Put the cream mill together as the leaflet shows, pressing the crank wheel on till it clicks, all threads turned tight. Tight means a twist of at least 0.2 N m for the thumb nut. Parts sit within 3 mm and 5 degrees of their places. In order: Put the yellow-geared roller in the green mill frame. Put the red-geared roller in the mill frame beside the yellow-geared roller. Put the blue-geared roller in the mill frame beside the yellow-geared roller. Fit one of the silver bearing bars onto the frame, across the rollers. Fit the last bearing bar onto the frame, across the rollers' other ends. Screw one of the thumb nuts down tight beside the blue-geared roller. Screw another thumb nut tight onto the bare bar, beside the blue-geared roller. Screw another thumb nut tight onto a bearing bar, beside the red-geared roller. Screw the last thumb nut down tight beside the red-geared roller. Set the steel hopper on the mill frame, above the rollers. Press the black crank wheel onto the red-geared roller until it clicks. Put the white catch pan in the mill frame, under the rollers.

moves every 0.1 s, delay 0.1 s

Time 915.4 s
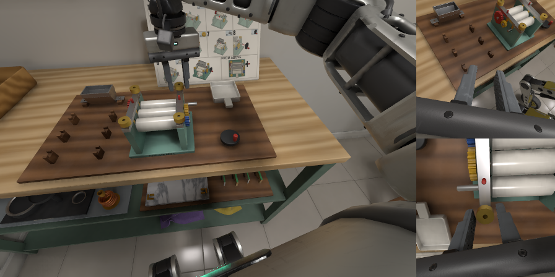C550 R476562350500600500401500483023e544519330 L394534284544564563582500442026e377534187 E481550

R500500500500553499500e499494499
R500500500500554499500
R500500500500554500500
R500500500500554500500
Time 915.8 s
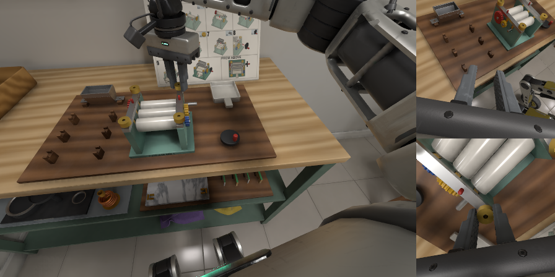C550 R476562350500600500420500560022e544517329 L394534284544564563582500442026e377534187 E481550

R500500500500554499500
R500500500500554499500
R500500500500554499500
R500500500500554499500
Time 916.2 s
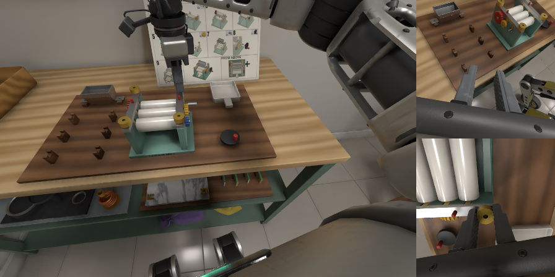C550 R476562351500600499500501600022e544516329 L394534284544564563582500442026e377534187 E481550

R500500499500554499500
R500500499500554499500e498494499
R500500499499553499500
R500500499499553499500
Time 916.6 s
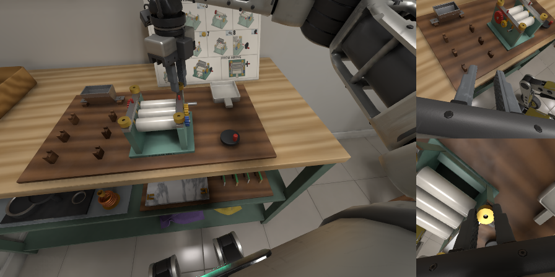C550 R476562351500600499566500575022e544514329 L394534284544564563582500442026e377534187 E481550

R500500499500554499500
R500500499500554500500
R500500499500554499500
R499500499500554499500
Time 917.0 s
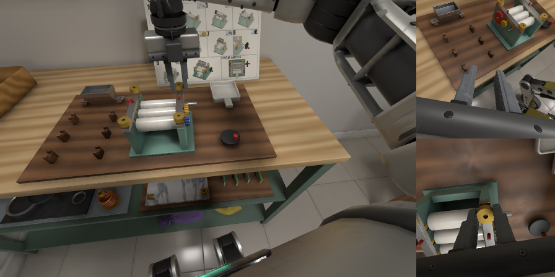C550 R476562350500600499600500503022e545513329 L394534284544564563582500442026e377534187 E481550

R499500499500554499500e499492498
R499500499500554499500
R499500499499554500500
R499500499499553500500
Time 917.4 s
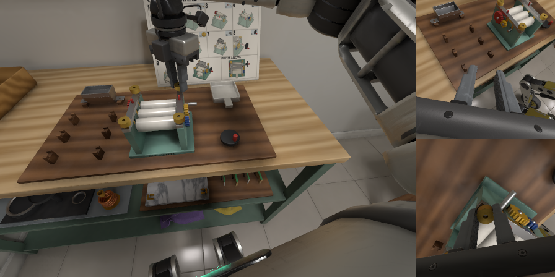C550 R476562351499600499570500428022e545510328 L394534284544564563582500442026e377534187 E481550

R499500499499553499500
R499500499499550499500
R499500499499531500500
R499500499500507500510
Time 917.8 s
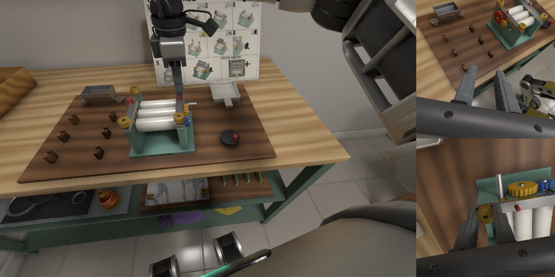C550 R476562351499600500510500401022e545508328 L394534284544564563582500442026e377534187 E481550

R499500499500477500509
R500500500499453500500
R501500501499443500500
R500500501500442501500
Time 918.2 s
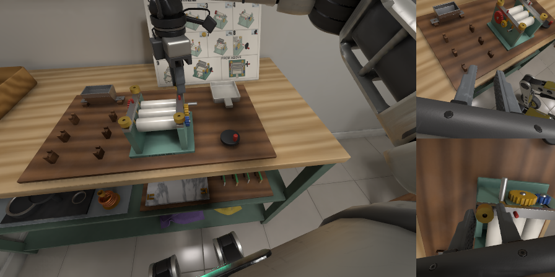C550 R476562350500600499563499422031e544510328 L394534284544564563582500442026e377534187 E481550

R500500500500442501500
R500500500500441500500
R500500500500441500500
R500500500500441501500
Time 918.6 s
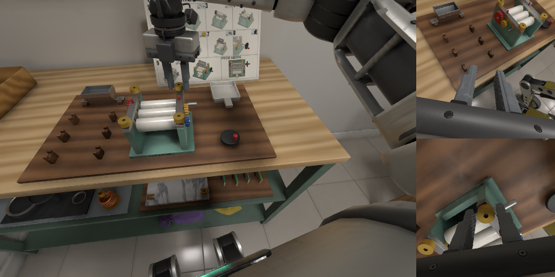C550 R476562350500600499600500500031e544513329 L394534284544564563582500442026e377534187 E481550

R500500500500442501500e500501500
R500500500500442500500
R500500500500441500500
R500500500500441501500
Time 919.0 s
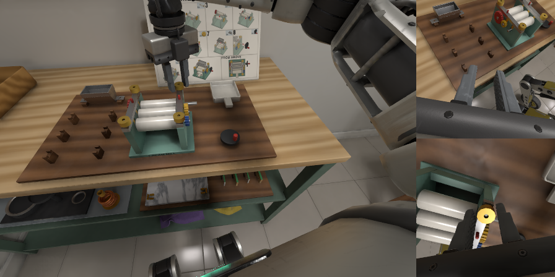C550 R476562350501600499562500578031e544514329 L394534284545564563582500442026e377534187 E481550

R501500500500442501500
R500500500500442501500
R500500500500441500500
R500501500500441500500
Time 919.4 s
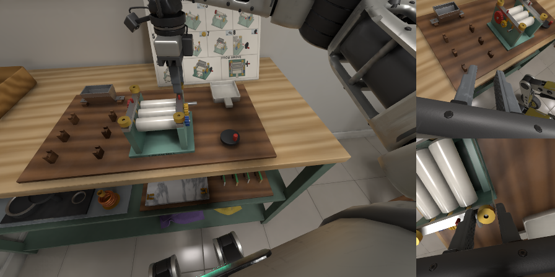C550 R476562350501600500478501598031e544516329 L394534284544564563582500442026e377534187 E481550

R500500500500441500500
R500500500500442501500
R500500500500442501500
R500500500500441500500
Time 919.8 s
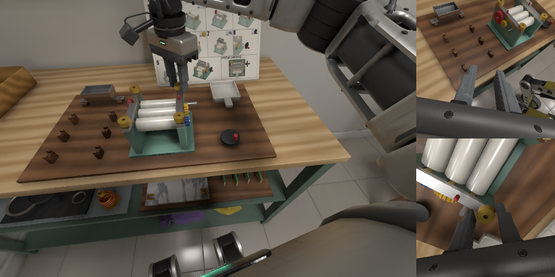C550 R476562350500600500406500534031e544518330 L394534284544564563582500442026e377534187 E481550

R500500500500441500500
R500500500500442500500
R500500501500442500500e500499500
R500500500500446500500
